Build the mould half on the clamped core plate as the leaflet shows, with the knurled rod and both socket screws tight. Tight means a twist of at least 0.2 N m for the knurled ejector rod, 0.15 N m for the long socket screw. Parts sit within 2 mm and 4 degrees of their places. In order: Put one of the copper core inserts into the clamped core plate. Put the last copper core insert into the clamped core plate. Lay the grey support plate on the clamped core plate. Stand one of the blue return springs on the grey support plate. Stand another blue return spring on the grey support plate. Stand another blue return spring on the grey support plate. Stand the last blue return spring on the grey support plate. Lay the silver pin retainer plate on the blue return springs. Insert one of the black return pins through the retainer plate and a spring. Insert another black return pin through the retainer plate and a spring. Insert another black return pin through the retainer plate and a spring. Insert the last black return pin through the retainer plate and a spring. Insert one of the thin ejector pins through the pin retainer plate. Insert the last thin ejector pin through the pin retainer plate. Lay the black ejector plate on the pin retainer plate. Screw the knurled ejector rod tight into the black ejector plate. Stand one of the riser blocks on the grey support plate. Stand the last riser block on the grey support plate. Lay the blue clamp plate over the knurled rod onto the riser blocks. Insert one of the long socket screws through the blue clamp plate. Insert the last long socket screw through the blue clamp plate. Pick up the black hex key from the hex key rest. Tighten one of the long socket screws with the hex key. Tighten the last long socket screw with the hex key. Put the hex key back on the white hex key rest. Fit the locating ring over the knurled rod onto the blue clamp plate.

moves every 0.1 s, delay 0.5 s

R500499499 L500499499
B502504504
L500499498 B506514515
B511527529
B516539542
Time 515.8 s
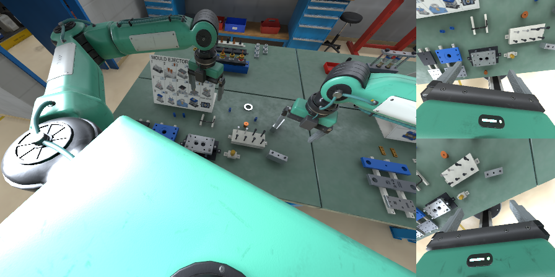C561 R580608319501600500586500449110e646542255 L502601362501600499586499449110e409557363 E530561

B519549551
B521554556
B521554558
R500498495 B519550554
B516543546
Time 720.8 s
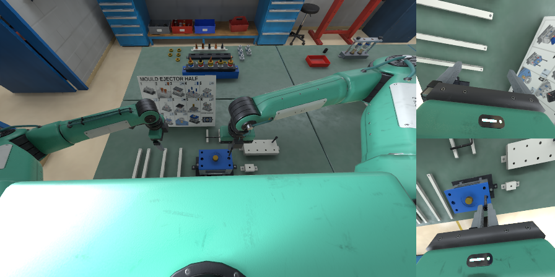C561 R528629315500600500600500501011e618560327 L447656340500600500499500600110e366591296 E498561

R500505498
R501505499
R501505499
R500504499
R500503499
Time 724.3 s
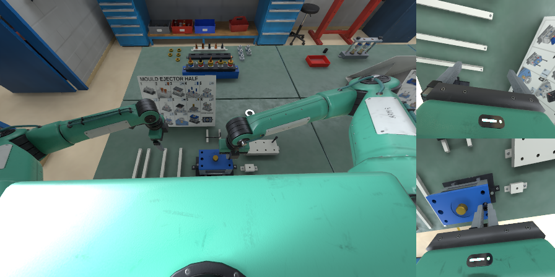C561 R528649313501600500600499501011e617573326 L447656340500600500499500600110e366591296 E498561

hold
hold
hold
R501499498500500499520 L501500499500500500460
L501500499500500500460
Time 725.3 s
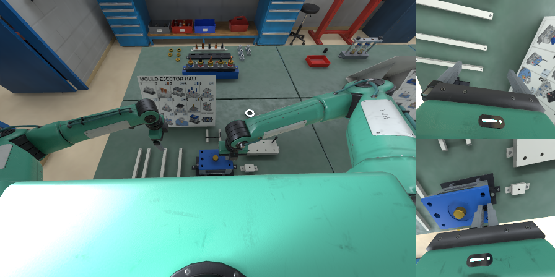C561 R528653313501600500600499501011e616575326 L447657340500600500499500600099e366591296 E498561

hold
R501494500
R502484500
R514484506
R533495515500500501500
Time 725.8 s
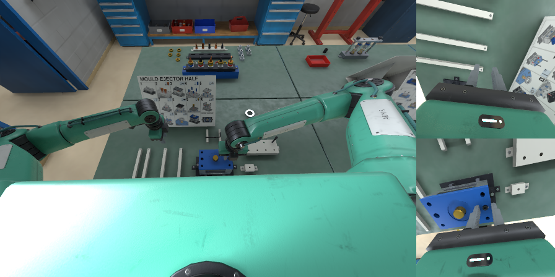C561 R528653312501600500600499501031e616575326 L447657340500600500499500600030e366591296 E498561

R548505523
R554509525e545484465
R554509526
R553508526
R553509525
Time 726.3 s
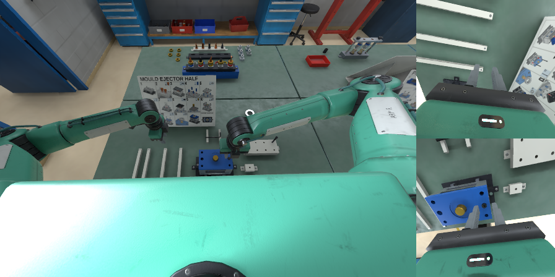C561 R533648315501600500600499501031e625570321 L447657340500600500499500600030e366591296 E498561

R553509526
R553508526
R552508526500499500500
R547507523
R539506519501500500500
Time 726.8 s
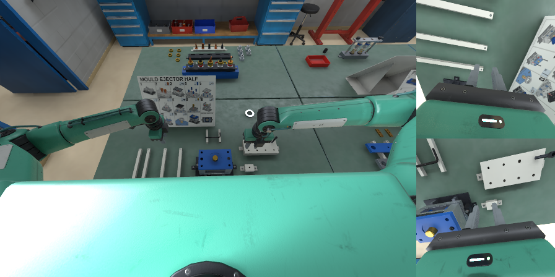C561 R558652328500600500600500501031e642564305 L447657340500600500499500600030e365591296 E498561

R529504514e504497493
R519503508e501498498
R510501505e500500500
R506500502e499498502
Re499499502
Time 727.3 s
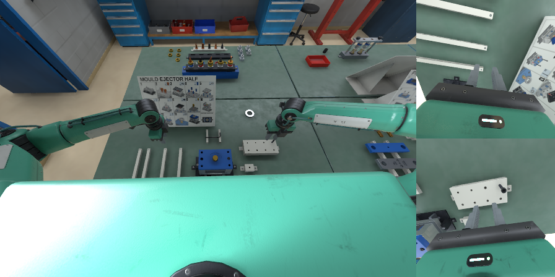C561 R587657342500600499600500502031e652562290 L447657341500600500499500600030e365591296 E498561

L500499499
hold
R500499499
hold
hold
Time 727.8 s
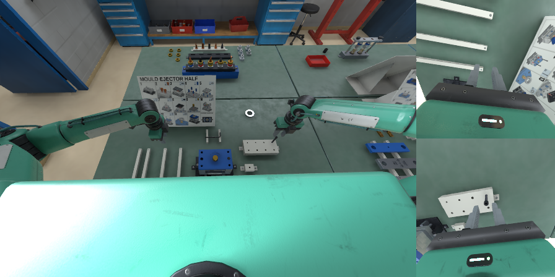C561 R597659346499600500600501501031e654560287 L447657341500600500499500600030e365591296 E498561

R499499499
R498499499 L499500499
L498500499
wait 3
R500505499
R500512499
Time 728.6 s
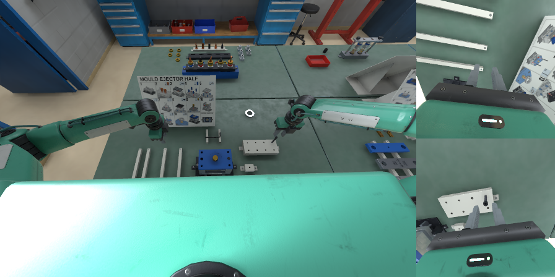C561 R597659347500600500600500501031e654561287 L447657341500600500499500600030e365591296 E498561

R500514498 L500499499
R500511499
R500506499
R499502499
hold
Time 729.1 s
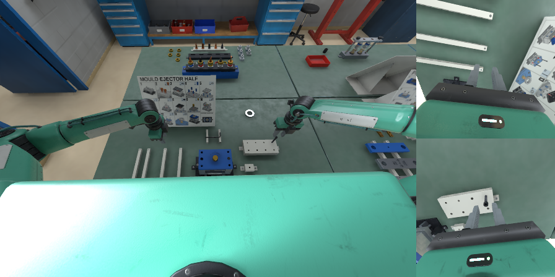C561 R597661347500600500600500501031e654561287 L446657341500600500499500600030e365591296 E498561

R500499499
hold
hold
R499499499500500500470
hold
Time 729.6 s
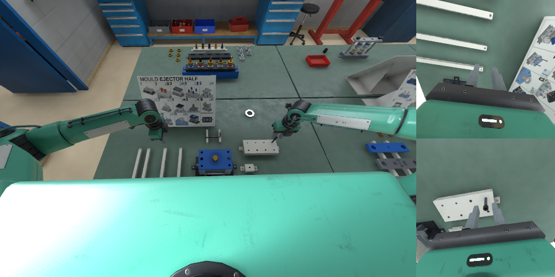C561 R597665346500600500600500501031e653563289 L447657341500600500499500600030e365591296 E498561

hold
R500499499
R500497499
R500488499
R499477499
R498466498
R493461497
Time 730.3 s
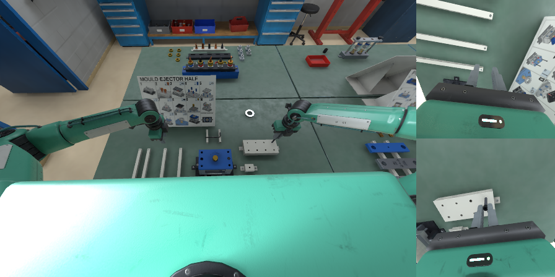C561 R597665346500600500600500501011e653563289 L447657341500600500499500600030e365591296 E498561

R472465491
R450473483e489493522
R439478480
R438480480
R438480479
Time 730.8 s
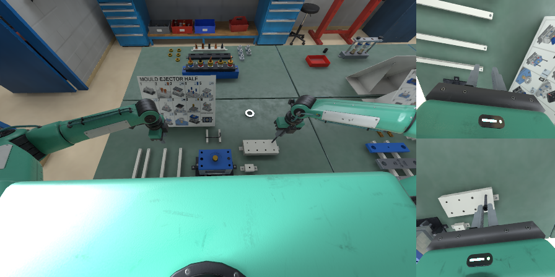C561 R597656346500600500600500501011e655560286 L447657341500600500499500600030e365591296 E498561

R439480478e467497543
R439481478
R438481478
R438481478499500500500
R439481479e444495543
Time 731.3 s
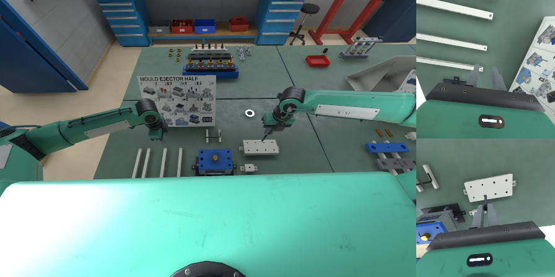C561 R572642339500600500600500501011e649557296 L447657341500600500499500600030e365591296 E498561

R439481479
R439480479
R439480479
R443484480
R455499483
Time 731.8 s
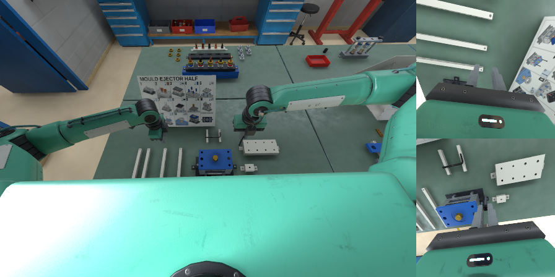C561 R538631328501600500600499501011e628556320 L447656341500600500499500600030e365591296 E498561

R469514488
R486520494
R498517498
R502510499
R502504499
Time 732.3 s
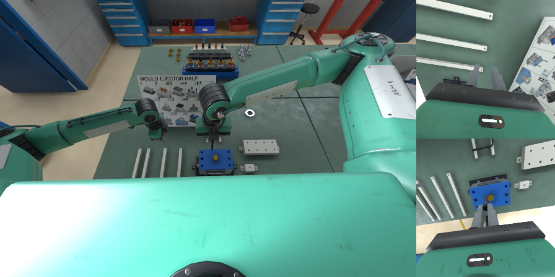C561 R502621316501600500600499501011e588554340 L447656340500600500499500600030e366591296 E498561

hold
hold
hold
hold
hold
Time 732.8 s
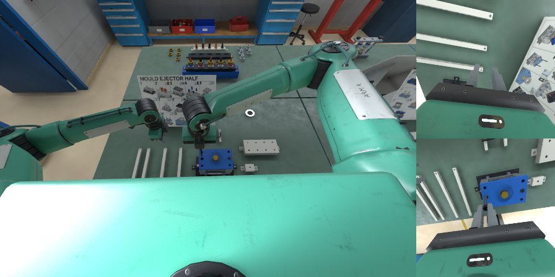C561 R496629314500600500600500501011e583559341 L447656340500600500499500600030e366591296 E498561

hold
R502500499
R503500499
hold
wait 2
R501499497
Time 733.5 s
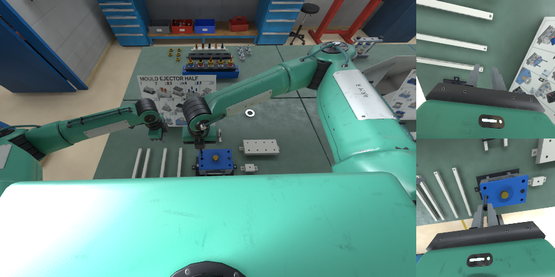C561 R496629314500600500600500501011e583559341 L447656340500600500499500600030e366591296 E498561

R501500495
R501500494
R501500493
R501501494
R501503496e498499500
R501505498
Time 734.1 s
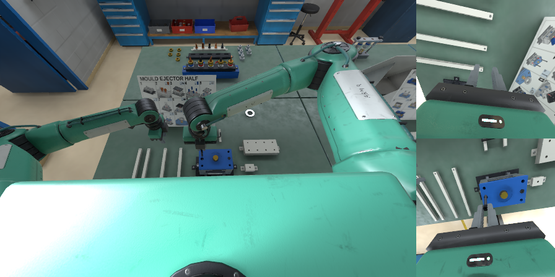C561 R497629314500600500600500501011e584559341 L447656340500600500499500600030e366591296 E498561

R501505499
R501505499
R501504499
R501504499
R501503499
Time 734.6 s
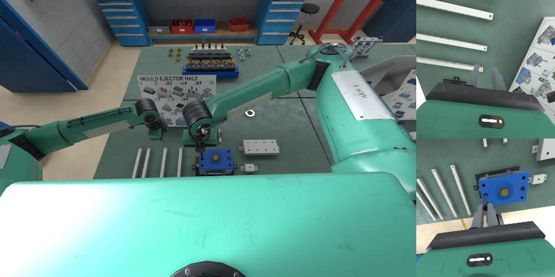C561 R496631312500600500600500501011e583560341 L447656340500600500499500600030e366591296 E498561

R501502499
R501503499
R501504499
R501504499
R501505499
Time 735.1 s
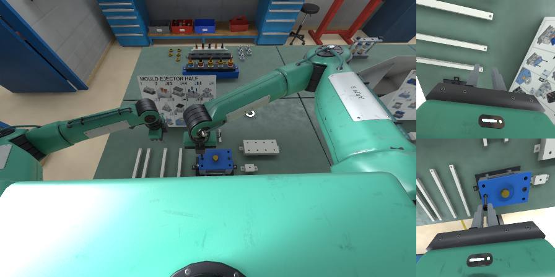C561 R496634312500600500600500501011e582561341 L447656340500600500499500600030e366591296 E498561

R501505499
R501505499
R501505499
R501505499
R501504499
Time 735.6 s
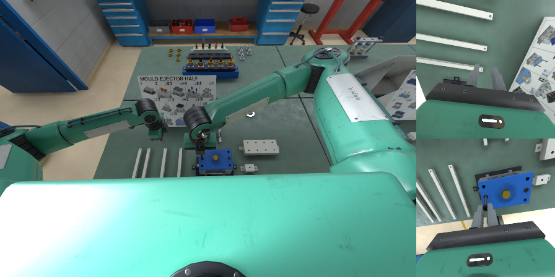C561 R496636312500600500600500501011e582563341 L447656340500600500499500600030e366591296 E498561

R501504499
R501505499
R501505499
R501505499
R501505499
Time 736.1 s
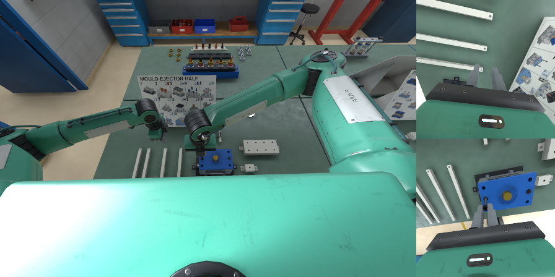C561 R496639312500600500600500501011e582565340 L447656340500600500499500600030e366591296 E498561

R501505499
R501505499
R502505499
R502504499
R501504499
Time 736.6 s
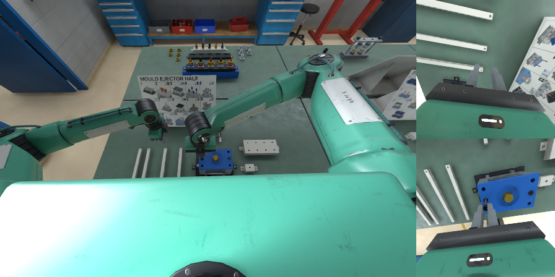C561 R496642312500600500600500501011e582567340 L447656340500600500499500600030e366591296 E498561

R501505499
R501505498
R501505498
R501505499
R501505499
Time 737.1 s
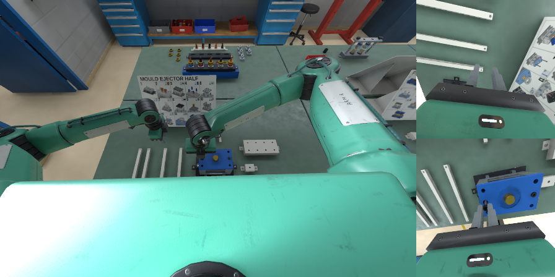C561 R496645312500600500600500501011e582569340 L447656340500600500499500600030e366591296 E498561

R501504499
R501504499
R501505499
R501505499
R501504499
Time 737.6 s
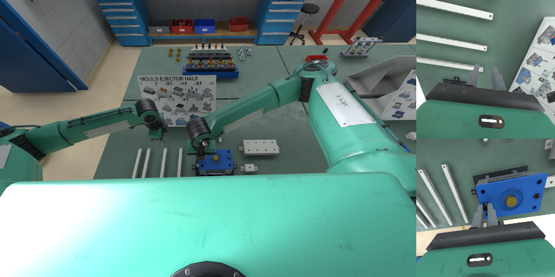C561 R497649312500600500600500501011e582571340 L447656340500600500499500600030e366591296 E498561

hold
hold
hold
R501499499501500500520
hold
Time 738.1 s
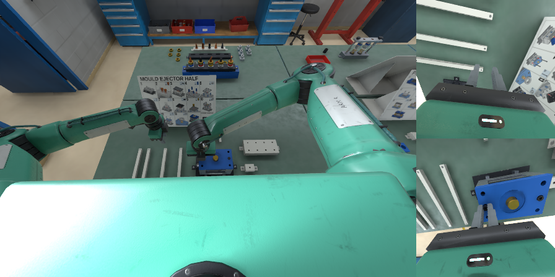C561 R496652312500600500600500501011e581572339 L447656340500600500499500600030e366591296 E498561

R501499499500500500500
hold
R502494500
R503484500
R513479507 L506500500
R533484519 L515502503
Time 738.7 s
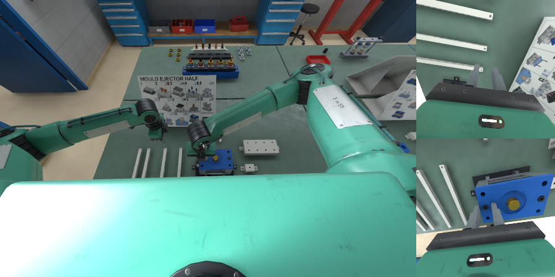C561 R496652312500600500600500501031e581573339 L447656340500600500499500600030e366591296 E498561

R549490528 L528506507
R555493533 L542509512
R555493534 L551511514e541517531
R553492533 L553512515501500500500e546515531
R553491533 L554513516e550515529
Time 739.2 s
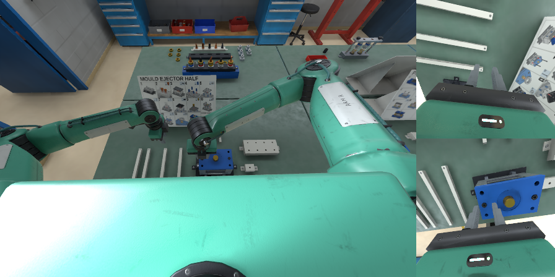C561 R499647314500600500600500501031e585569340 L448657341500600500499500600030e367591296 E498561

R554492532 L555513516501500500500e552515526
R553492532 L554512515e553513523
R552492532 L553512515e553510519
R548492530 L548511514e550508515
R541494525 L540510512e543506511
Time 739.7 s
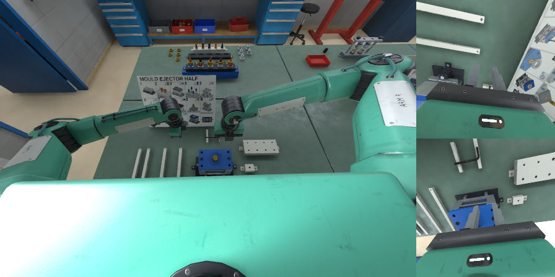C561 R526642331500600500600500501031e615560329 L470662347500600500499500600030e384599309 E498561

R531495519 L528510509
R520495513 L514511504
R511497507 L503510500
R505498503 L499506499
R502499501
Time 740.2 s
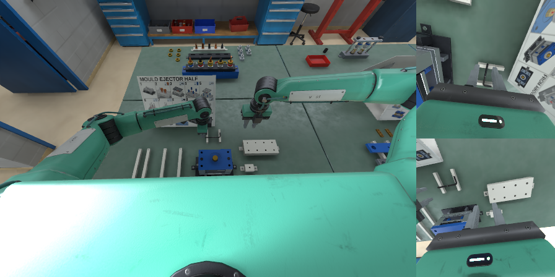C561 R555638348500600500600500501031e636554313 L499670355500600500499500600030e412606321 E498561

R500499500501501500500 L500500499
hold
hold
hold
hold
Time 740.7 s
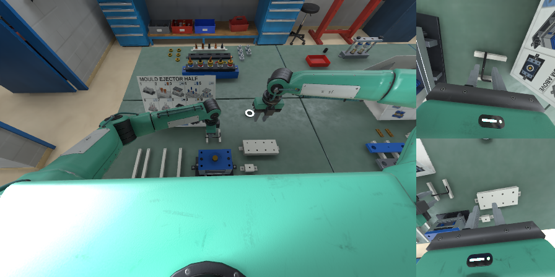C561 R566637355500600500600500502031e641553307 L507675358500600500499500600030e421608322 E498561

hold
R498499499
R497499499 L498499499
hold
hold
hold
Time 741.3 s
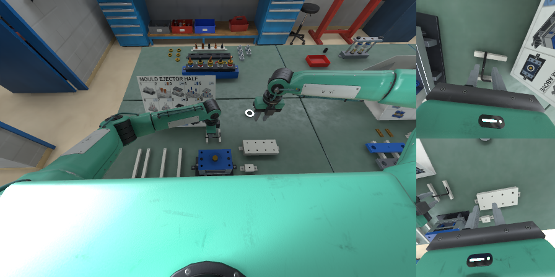C561 R566637356500600500600500501031e641553307 L507676358500600500499500600030e421608322 E498561

R499498498500500500494 L501507497
L503516496
L502519497
L500517498
L499511499
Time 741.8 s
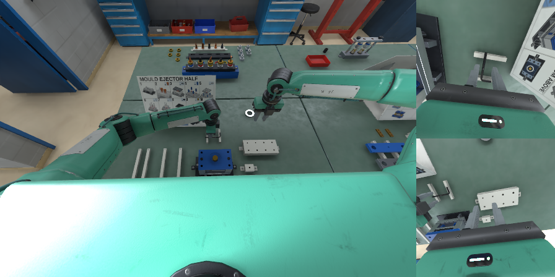C561 R566637356500600500600500501031e640553307 L507676358500600500499500600030e421608321 E498561

L499504499
hold
R499499499
hold
hold
